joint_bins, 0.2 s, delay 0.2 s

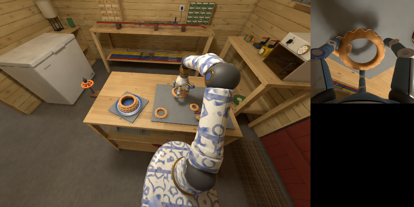R joints 9 39 18 81 -12 62 -91, 594 24 941, 0 0 -100, -20 98 0, 113, tips 0 -66 147, 56 31 147, -56 32 147. Torso joints 511. Base. Head 6 53. Camera 14 158 1528, 60 6 -80, 10 -100 0

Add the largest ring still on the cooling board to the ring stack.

112 124 130 132 128 128 147 177 128 128 128 128 128 128 128 128 128 128 128 128 128 128 128
